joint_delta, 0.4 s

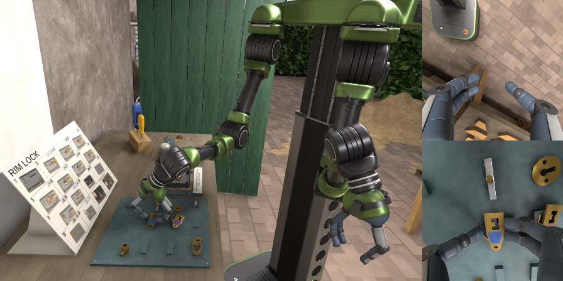R joints -26 23 74 -35 -74 -121, 624 -29 7, 3 -1 -100, -86 50 -3, 30, tips 0 -23 128, 12 24 130, -12 24 130. L joints 36 1 137 -35 -110 -143, 324 469 182, 0 0 -100, -5 100 0, 43, tips 0 31 145, 12 -29 146, -12 -30 146. Torso joints 669. Base. Camera 859 735 616, -47 -80 -37, -87 48 6

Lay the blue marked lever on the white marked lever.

R501500508502494494496t500501500i500498499m500499500 Lt500500500i500500500m500501500 B500500500
